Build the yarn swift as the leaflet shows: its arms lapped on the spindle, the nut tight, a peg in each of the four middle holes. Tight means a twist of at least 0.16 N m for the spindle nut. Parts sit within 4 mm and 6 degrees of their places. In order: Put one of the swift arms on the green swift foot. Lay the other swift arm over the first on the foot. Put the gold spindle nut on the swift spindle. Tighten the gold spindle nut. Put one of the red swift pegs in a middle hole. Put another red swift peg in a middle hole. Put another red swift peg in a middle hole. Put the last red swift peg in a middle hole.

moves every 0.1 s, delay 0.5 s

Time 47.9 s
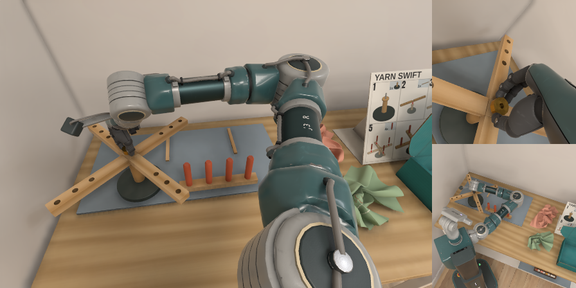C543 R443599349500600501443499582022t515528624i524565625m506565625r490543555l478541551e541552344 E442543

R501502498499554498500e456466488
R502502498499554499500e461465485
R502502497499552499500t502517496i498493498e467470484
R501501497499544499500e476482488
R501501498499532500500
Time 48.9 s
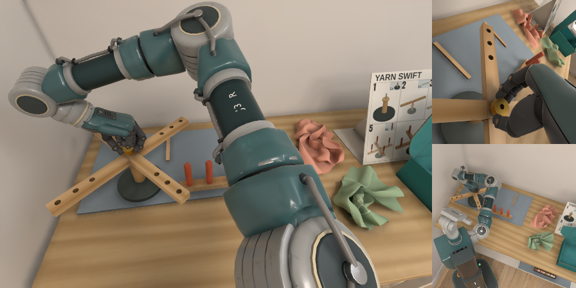C543 R443599349502600500596498528022t513527625i523563625m506564626r490543555l478541551e496531339 E442543

Rt500501500i500499500m500499500
Rt500499500i500501500m500501500
Rt500499500i500502500m500502500
Rt500499500i500502500m500503500
Rt500498500i500503500m500503500
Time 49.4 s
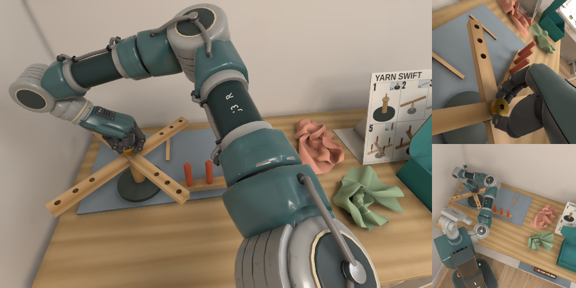C543 R443599349502600500597498522024t513525625i524564626m506564626r490543555l478541551e496531339 E442543

R500500498t500493500i500507500m500508500r500499502l500499501
Rt501494500i500508500r500498506l501498505
Rt501497500r500499505l500499504
Rt501500500r500499507l501499506
hold
Rt501500500r500499504l501499504
Rr500500502
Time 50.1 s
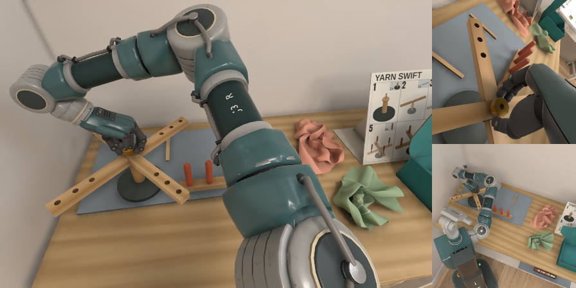C543 R443600348502600499597498522032t513522625i524569626m506569626r490542556l478541551e496532339 E442543

hold
R501499499500497501500
R501498499501491501500
R501498499501479502500
R500499499501462501500e516493502
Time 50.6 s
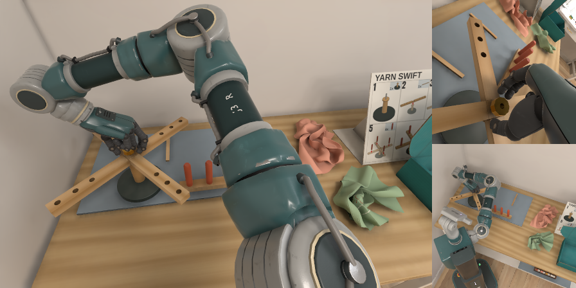C543 R443600348502600499597498522040t514519625i524575626m507574626r490540565l479539559e495532339 E442543

R501499499501451500500
R501499499501448500500e531496505
R500499499500447500500
R500499499500447500500
R500499498500447500500e549519509
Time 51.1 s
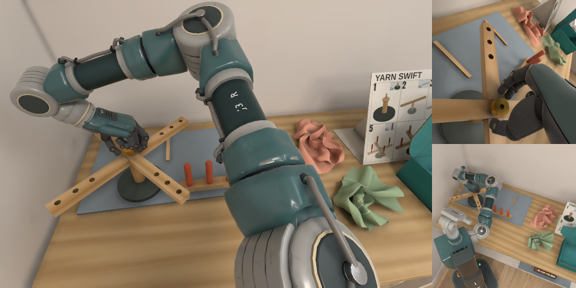C543 R443599349500600500586500552040t515519625i524575626m506574626r490540566l479539559e500530340 E442543

R500500498500447500500e553530508
R500499499501447501500
R501499499501447501500
R501499499500448501500
R500499499500451500500
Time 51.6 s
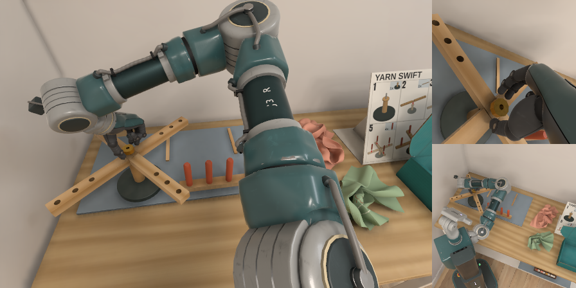C543 R443599349501600500505500600040t515519625i524575626m506574626r490540566l479539559e520532343 E442543

R500499499500454501500
R500499499500456501500
R500499500499458501500e510503497
R500499500499459500500
R500499499500459500500
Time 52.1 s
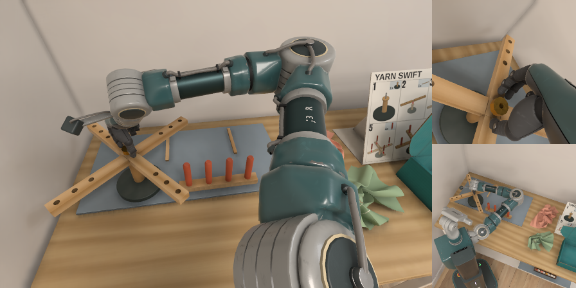C543 R443599348501600501422501562040t515519625i524575626m506574626r490540566l479539559e544546343 E442543

R500500499500457500500e484506506
R500499499500453500500
R501500498499449500500
R500499498500447501500
R500500498500446500500
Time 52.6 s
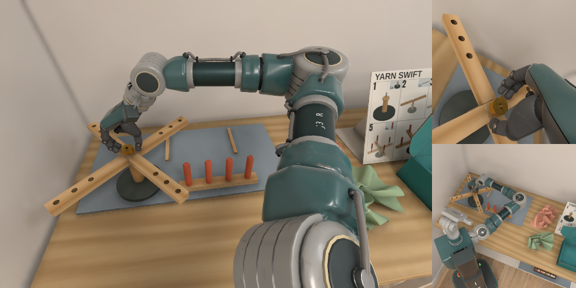C543 R442599348501600501400501496040t515519625i524575626m506574626r490540566l479539559e547547342 E442543

R500500498500446500500e448496504
R501500498500446500500
R501499498501447499500e450492497
R501500499502447499500
R501499499502446499500e457494493
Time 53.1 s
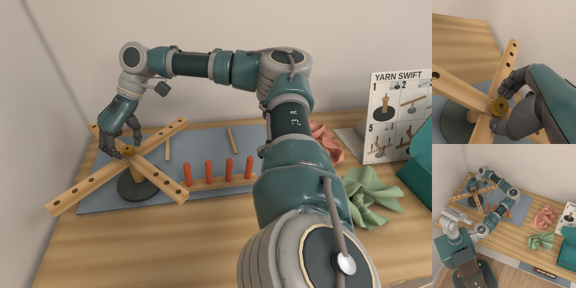C543 R443599348500600500441500419040t515519625i524575626m506574626r490540566l479539559e534549345 E442543

R502500499502448499500e466492492
R501498500502457499500e475487492
R501498500501469499500e483485493
R501499500501484499500
R501499499501494499500
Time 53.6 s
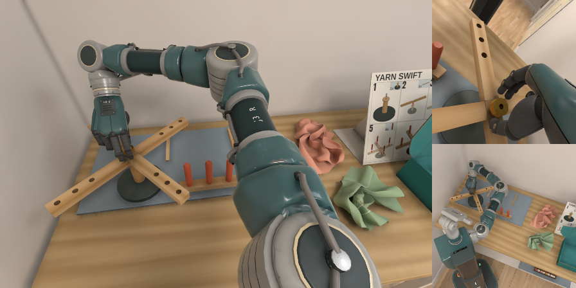C543 R443599348499600499534500406040t515519625i524575626m506574626r490540566l479539559e509546345 E442543

hold
hold
Rt500504500i500496500m500496500
Rt500510500i500491500m500490500
Rt500513500i500487500m500487500
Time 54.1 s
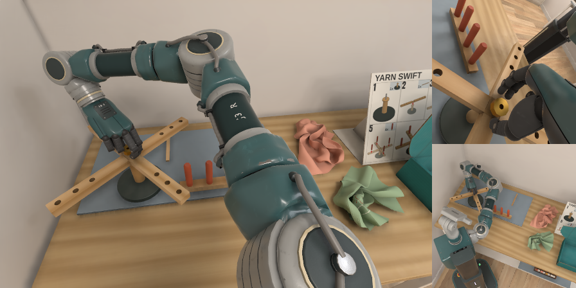C543 R443599348500600500580500439040t515519625i524575626m506574626r490540566l479539559e498541342 E442543

Rt500513500i500487500m500487500
Rt500503499i500500499m500499499
Rt501509497i499500499m499498497r500500499l500501499
Rt501516494i499497497m499495495r500500497l501500497
Rt502517495i499495498
Rt501517495i499492498m500491497r500500497l501500497
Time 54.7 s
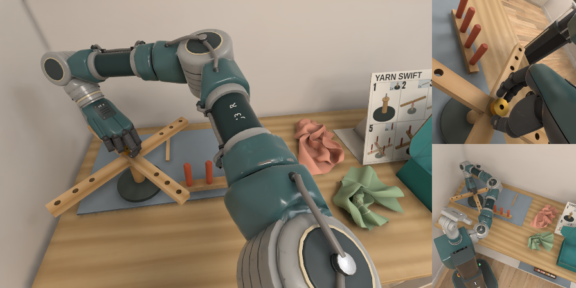C543 R443599348500600500580500440024t515526625i524565626m507565627r490540566l479539559e498541342 E442543

Rr500500497l501500497
hold
Rr500500497l500500498
R501499498500501500500
R501498499500507500500i499494498r500501497l500501498
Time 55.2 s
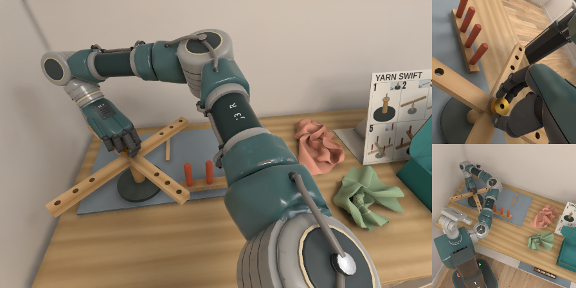C544 R443599348500600500580500440022t515528624i524565625m506565625r490540563l479539557e498541342 E442543

R501498499500516500500
R501498499500531501500e512503504
R500498499500545501500r500501498l500501499
R500497499500553500500e531502506
R500498499500554500500
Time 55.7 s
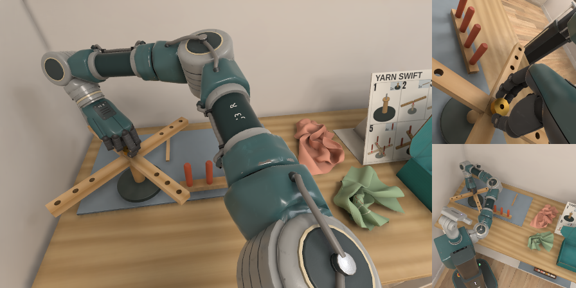C543 R444599348501600500579500439022t515527624i524564625m506564625r490540559l479539553e498541342 E442543

R500497499500554501500t503517496r499502499l500501499
R500497499500554501500e548504503
R500497500500554501500
R500497500500554501500
R500497500500554501500e548506494
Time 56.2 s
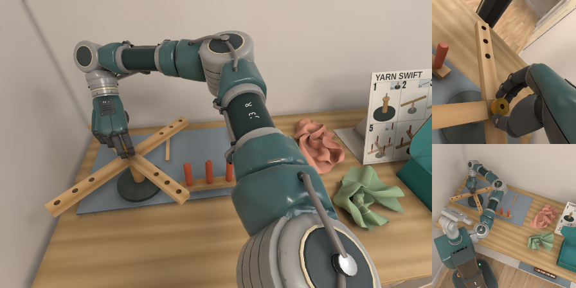C543 R443599348501600500511500401022t514528624i524564625m506565625r490542556l478541551e511542345 E442543

R500497500500553501500t502515496i498491498
R500497500501550501500
R500497500501546501500
R499497500501543501500
R499497500501542501500
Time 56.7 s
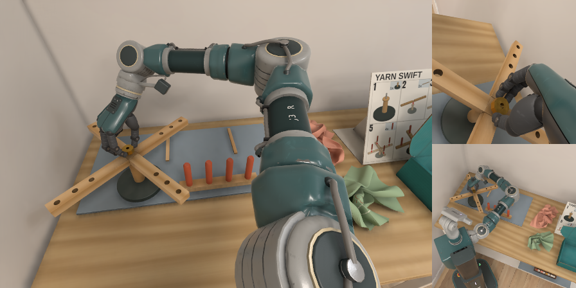C543 R443599348501600500430501428022t515529625i524565625m506566626r489543556l478542551e532545345 E442543

R500498500501541501500
R500498500500542501500e495505502
R500498500500544500500
R500498500500547500500t499516495
R500498500501550500500
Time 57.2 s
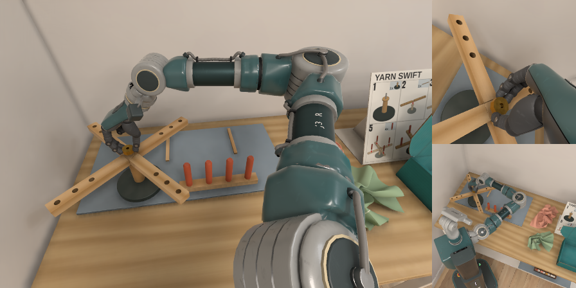C543 R443599348501600500400501506022t516528625i524565626m506565626r489543556l478542551e547548342 E442543

R500499500501553500500
R500499500500554499500e448480504
R500499499500554499500i499494498m500494498e448478501
R501499499500554499500
R501499499500554499500e452490496
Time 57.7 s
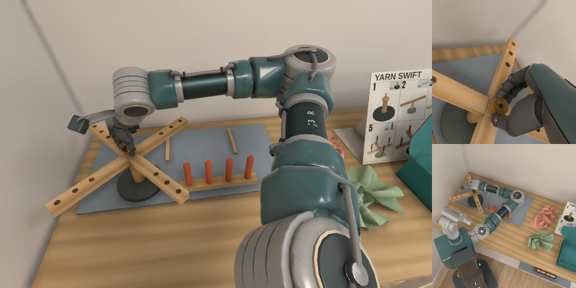C543 R443599349500600499436501577022t516527625i524565626m506564625r489543556l478542551e543547343 E442543

R501499499499554499500e456486492
R502499499499554499500e460482489
R502499499499554499500e465484488
R501499499500548499500
R501499499500538499500e481494493
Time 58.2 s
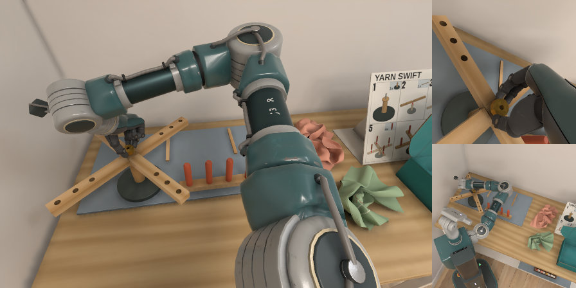C543 R443599349499600500537500593022t513526625i524563625m506564625r489543556l478542551e513538344 E442543

R501499498499524500500t505518495e488491494
R501498498499511500500
hold
hold
Rt503514497i499495499m500494498
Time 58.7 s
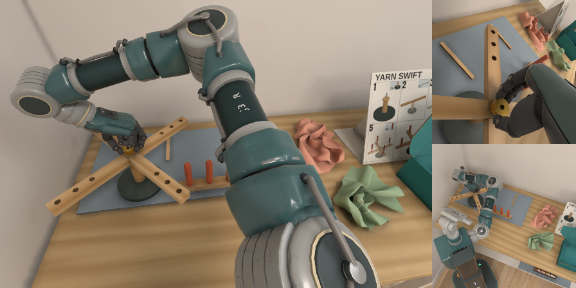C543 R443599349500600501593499537022t512527625i524563625m506564625r489543556l478542551e499532340 E442543

Rt501505499i500498499m500498499
Rt500499500i500501500m500501500
R501499499t500499500
Rt500499500i500502500m500502500
Rt500498500i500503500m500503500
Rt501496499i500506500m500506500r500499501l500499501
Rt502493499i500508500m500508500r500499502l501497503
Rt502496500r500498506l500499504
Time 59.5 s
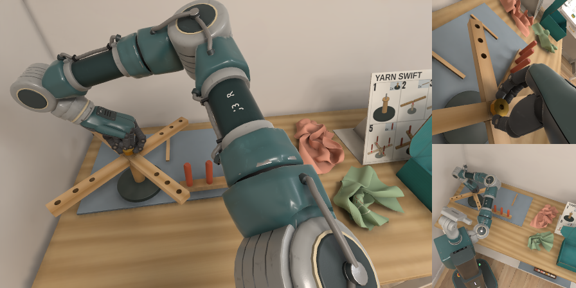C543 R443599349500600500597499522025t513525625i524564625m506565626r489543556l478542551e496530339 E442543

Rr500499504l501499503
Rr500499507l501500506
Rt500501500l501499504
R500499499500499500500r500499503l500500504
R500499499500493500500r500500502
R500499498500485500500
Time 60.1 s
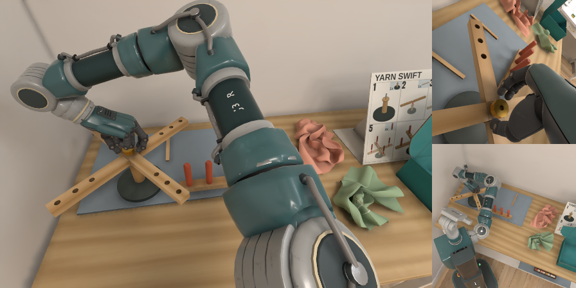C543 R443599349500600500597500522041t515518624i524573625m506574626r490541560l478540554e496530339 E442543

R501499498501469500500r500500501
R501499499501455501500e521493503
R501499499500448500500
R500499499500447500500
R499500499500447500500
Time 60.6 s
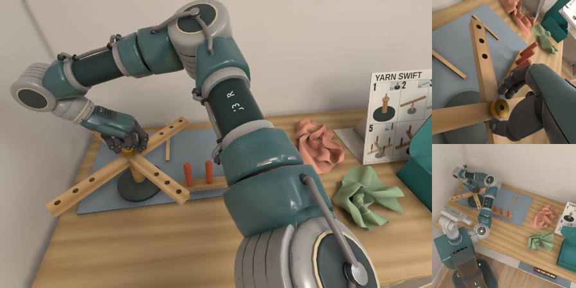C543 R443599349501600500596500526040t515519625i524574625m506575626r490540565l478539559e496530339 E442543

R500500498500447500500e548518510
R500499498501447500500e553529510
R501499499501447501500
R501499499500447501500
R500499498500447501500
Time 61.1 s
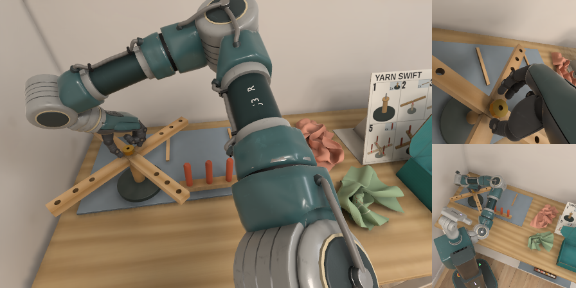C543 R443599349500600500550500587040t515519625i524574625m506575626r490540566l478539559e508528341 E442543

R500499499500450501500
R500499499500453501500
R500499499500455501500
R500499500500457501500e512504496
R500499500500459500500
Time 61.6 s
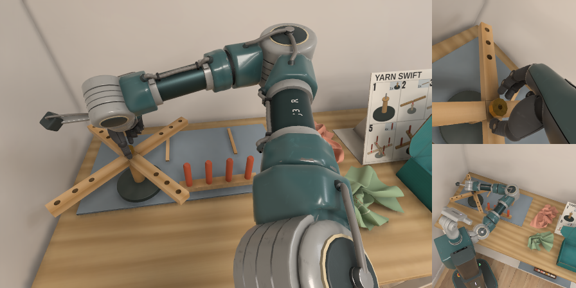C543 R443599349501600500456501590040t515519625i524574625m506575626r490540566l478539559e534540344 E442543

R500498499499459500500e496503502
R500500499499458500500
R500501499500456501500e482504506
R500500498500452500500
R501500498500449500500
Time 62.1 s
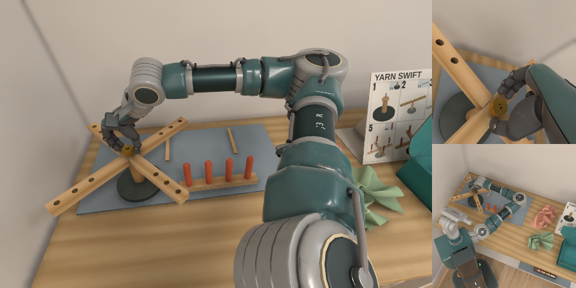C543 R443599348501600501403501524040t515519625i524574625m506575626r490540566l478539559e548548341 E442543

R500499498500447500500
R500499498500447500500
R500500498500446499500e447495502
R501500498501446499500
R501500498501446499500e452492495
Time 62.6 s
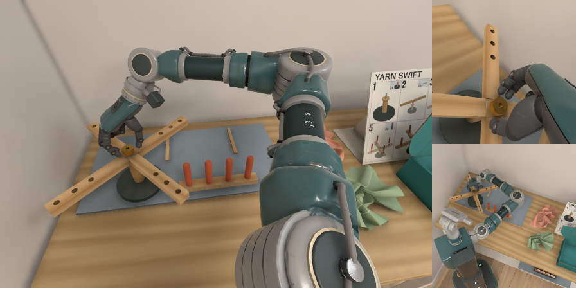C543 R443599348501600501415501447040t515519625i524574625m506575626r490540566l478539559e540548344 E442543

R502500499501447499500
R501499499501447499500e461493492
R501499499501452499500
R501499500502462499500e478488493
R502499500502476499500e487486494
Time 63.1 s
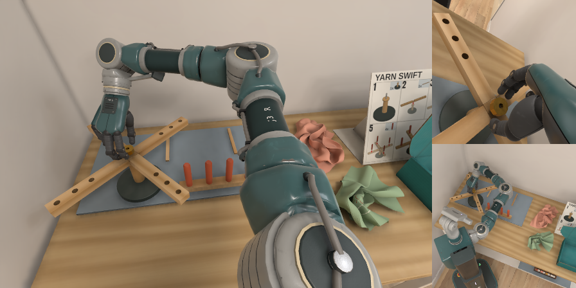C543 R443599348499600500496500400040t515519625i524574625m506575626r490540566l478539559e516547346 E442543

hold
hold
hold
hold
Rt500506500i500495501m500494500
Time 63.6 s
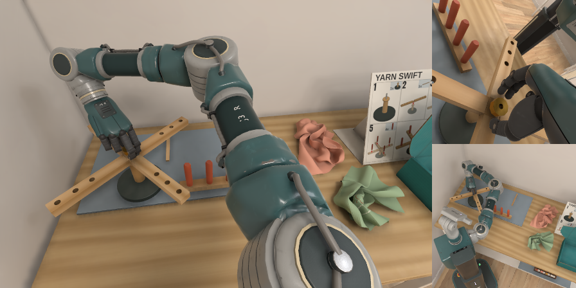C543 R443599348500600500577500436040t515519625i524574625m506575626r490540566l478539559e498541342 E442543

Rt500512500i500490501m500488500
R500499498500499500500t500512500i500488500m500487500
Rt500512500i500487500m500488500
Rt500499499i500493499m500500499
R500500499t500508497i499496498m500495497
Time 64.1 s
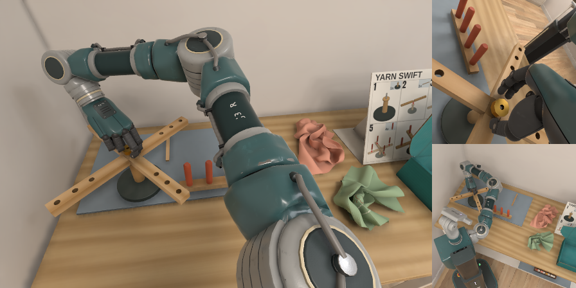C543 R444599349500600500579500439038t515520625i524573625m506573626r490540566l478539559e498540342 E442543

Rt501515495i498495497m500493496r500500497l501500498
R500500499t501520494i498493497m500490496
Rt501516496m500491497r500500497l501501497
Rr500500497
Rm499491497l501500498
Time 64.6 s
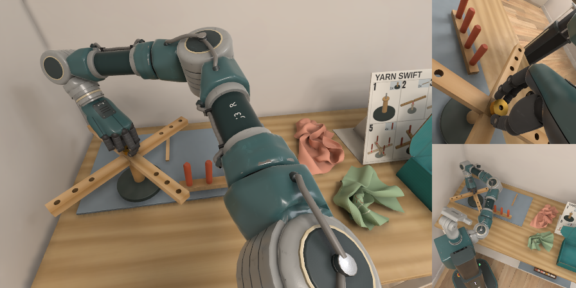C543 R443598348501600500580500440024t515525625i525562627m506565627r490540566l478539559e497540342 E442543

Rt501516496r500500497l500500498
R500499499500504500500
R500499499500511500500t501517496r500501497l500500498
R500499498500523501500l500501498
R500499498500539501500i499492497m500490496r500501497l500501498e518502505
R500499499500549500500t502517495i498491497l500501498
R500499499500553500500
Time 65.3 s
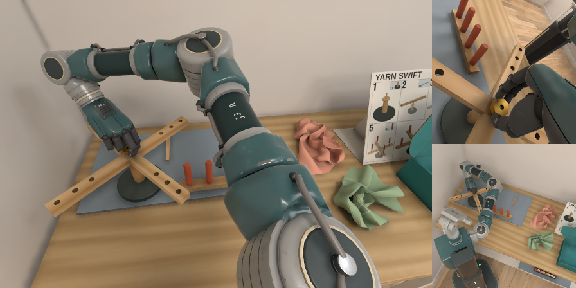C543 R443599349500600500580500440022t515527624i524563626m506565626r490540561l479540555e497540342 E442543

R499499499500554500500r500501499l500501499e541504506
R500498499500554501500
R500498500500553501500e550503501
R500498500500553501500
R499498500500554501500
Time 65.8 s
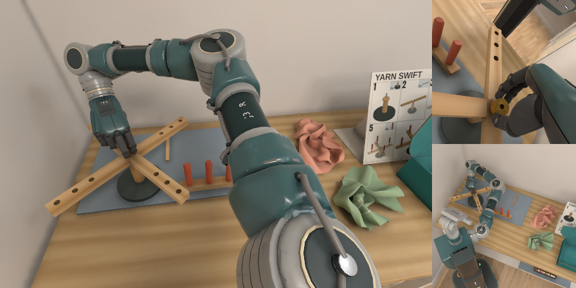C543 R443599348501600500530500405022t515528625i524563625m506565626r490541557l478541552e509542345 E442543

R500498500501554501500e546506493
R500498501501551501500
R500498501501547501500
R500498500501544501500
R500498500501542501500t499516495r500501499
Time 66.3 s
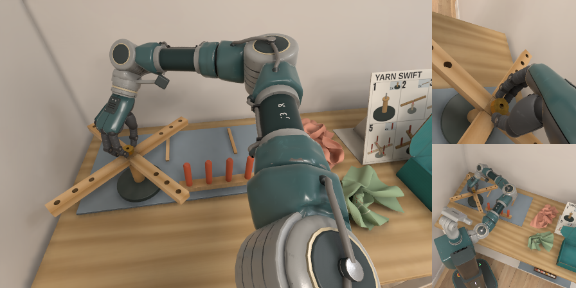C543 R443599348501600500445501416022t516528624i524564626m506565626r490542556l478542551e529544345 E442543

R500498500501541501500e507505498
R500499500501541500500
R500499501500543500500e490503504
R500499500500545500500
R500499500501549500500
